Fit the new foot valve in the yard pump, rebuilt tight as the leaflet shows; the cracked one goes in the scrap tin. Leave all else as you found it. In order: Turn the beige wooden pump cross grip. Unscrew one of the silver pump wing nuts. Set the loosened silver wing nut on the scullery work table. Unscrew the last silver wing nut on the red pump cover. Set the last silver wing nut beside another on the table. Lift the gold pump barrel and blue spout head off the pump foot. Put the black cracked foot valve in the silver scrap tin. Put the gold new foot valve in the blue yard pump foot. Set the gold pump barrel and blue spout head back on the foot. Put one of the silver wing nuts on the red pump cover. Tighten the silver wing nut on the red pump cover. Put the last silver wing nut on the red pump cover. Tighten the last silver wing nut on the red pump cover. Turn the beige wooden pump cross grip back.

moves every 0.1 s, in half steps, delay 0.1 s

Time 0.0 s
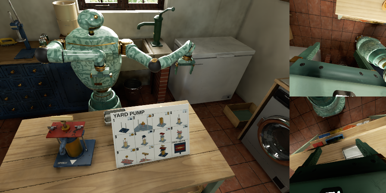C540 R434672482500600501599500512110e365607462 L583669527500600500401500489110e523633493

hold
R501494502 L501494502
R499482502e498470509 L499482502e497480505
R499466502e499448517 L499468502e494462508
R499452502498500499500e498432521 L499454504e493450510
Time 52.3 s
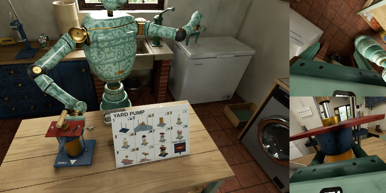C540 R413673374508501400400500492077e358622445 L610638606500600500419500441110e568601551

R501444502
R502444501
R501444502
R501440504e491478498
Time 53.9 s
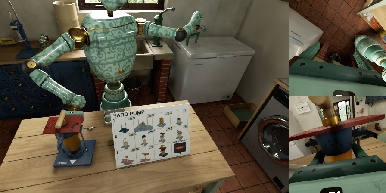C540 R413667375508508401400500492077e354617445 L610638606500600500419500441110e568601551

R501486504
R501486504
R500484506
R500486506492500500500
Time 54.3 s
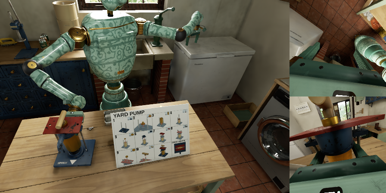C540 R413668374508508401400500492077e355617445 L610638606500600500419500441110e568601551

hold
R501484504487500500500
R503480503485500498500
R503478503483498499500
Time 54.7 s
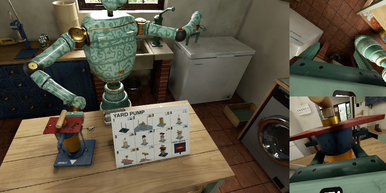C540 R413668375508504400400500492077e356619445 L610638606500600500419500441110e568601551

R502476501485498498500
R502470501489500499500
R501460504492502500500
R502454506
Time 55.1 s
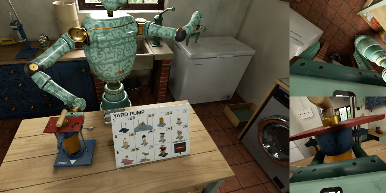C540 R413667374508501400400500492077e356619445 L610638606500600500419500441110e568601551

R502456506
R501456504
R501454502
R501448504
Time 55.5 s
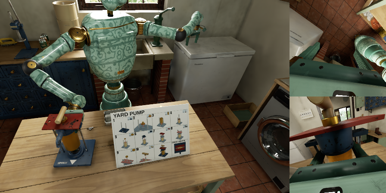C540 R413662374508500400400500492077e354617445 L610638606500600500419500441110e568601551

R502450506
R501460504
R501472504
hold
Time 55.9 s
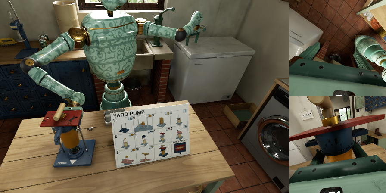C540 R413658374508500400400500492077e352615446 L610638606500600500419500441110e568601551

hold
hold
R500456521
R496440537
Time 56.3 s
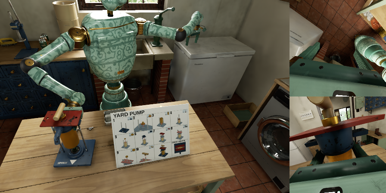C540 R413657375508501400400500492077e351614446 L610638606500600500419500441110e568601551

R483444557491502498500
R465472566491508498500
R437496554492514500500
R415506529494518502500
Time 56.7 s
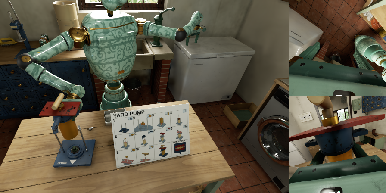C540 R406653387502499400400501498077e346611450 L610638606500600500419500441110e568601551

R401510510494522502500
R399516505494522502500
R405522497492522502500
R411528487492520502500
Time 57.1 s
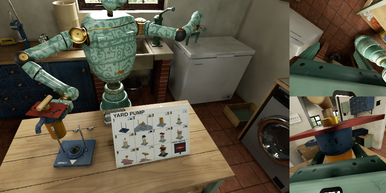C540 R385660387487499401401501513077e342609453 L610638606500600500419500441110e568601551

R422536475494514502500
R435542469
R456544471
R475542478e527532484
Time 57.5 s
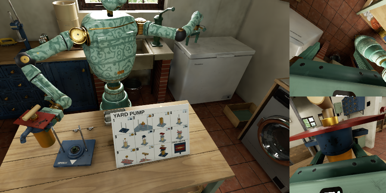C540 R372672380481499402402501519077e344613453 L610638606500600500419500441110e568601551

R489532491
R496520499
R497514505
R498512507
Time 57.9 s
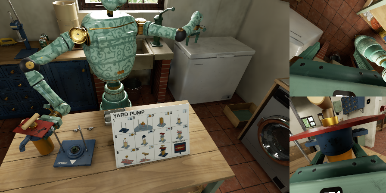C540 R371681378481500402402501519077e348619450 L610638606500600500419500441110e568601551

R499510504
R499508504497500503500
R499502504
R498508507498500501533
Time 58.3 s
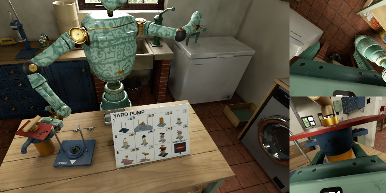C540 R371684378481499402402500519077e350621450 L610639606500600500419500441110e568601551

hold
hold
hold
hold
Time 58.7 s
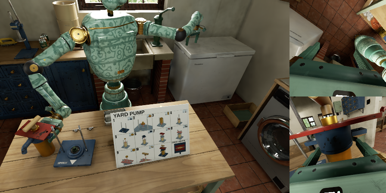C540 R371685378481498402402500519110e351622450 L610639607500600500419499441110e568601551

hold
hold
hold
hold
R502508514504502499500
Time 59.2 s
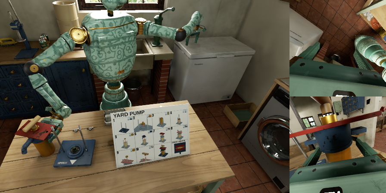C540 R371685378481498402402500519110e351623450 L610639607500600500419500441110e568601551

R504514528508502500500
R510510549
R514502563504502501500
R522500562513506502500
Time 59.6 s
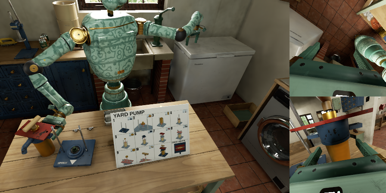C540 R373687388480503402402499520110e349623451 L610639607500600500419500441110e568601551

R531500549526508505500
R542500538535508504500
R552500527538508501460
R556500515539506499460
